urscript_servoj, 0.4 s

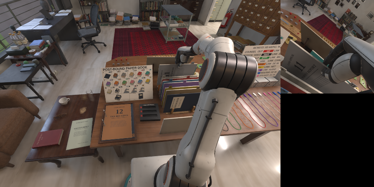R joints 24 27 82 26 42 -63, 772 -208 292, 14 2 -99, 99 7 15, 0, tips 22 55 176, 31 77 178, 6 75 177, -17 73 172, -39 74 155. Torso joints 504. Base. Camera 22 149 802, 68 -5 -73, -8 -100 0
servoj([0.4248, 0.4668, 1.4254, 0.4542, 0.7280, -1.0932])
rq_move(255)
set_thumb([0.022, 0.055, 0.176])
set_index([0.031, 0.077, 0.178])
set_middle([0.006, 0.075, 0.177])
set_ring([-0.017, 0.073, 0.172])
set_little([-0.039, 0.074, 0.155])
set_torso([0.504])
set_base([0.000, 0.000, 0.0000])

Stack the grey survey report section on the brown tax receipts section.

servoj([0.4029, 0.4146, 1.2326, 0.2090, 0.9683, -0.9265])
set_thumb([0.025, 0.083, 0.165])
set_index([0.029, 0.060, 0.171])
set_middle([0.006, 0.069, 0.174])
set_ring([-0.017, 0.069, 0.171])
